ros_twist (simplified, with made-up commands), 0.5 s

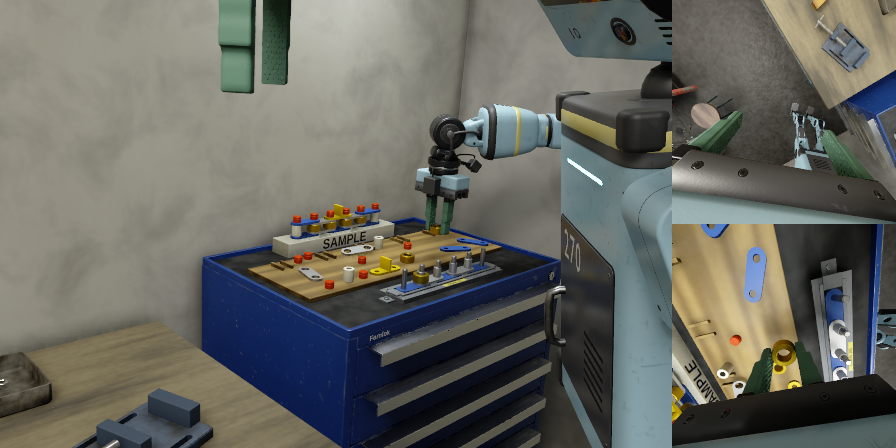R 241 -577 1048, 0 -1 -100, -74 67 -1, 31. L 440 362 1397, 0 0 -100, 0 -100 0, 110. Base. Camera 331 850 1418, 9 -96 -26, -99 -11 6

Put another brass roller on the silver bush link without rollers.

right_twist: {linear: {x: -0.119, y: 0.118, z: -0.022}, angular: {x: 0.00, y: 0.00, z: 0.00}}
right_gripper: {position: 0.000}
left_twist: {linear: {x: 0.000, y: 0.000, z: 0.000}, angular: {x: 0.00, y: 0.00, z: 0.00}}
left_gripper: {position: 0.110}
cmd_vel: {linear: {x: 0.000, y: 0.000}, angular: {z: 0.000}}
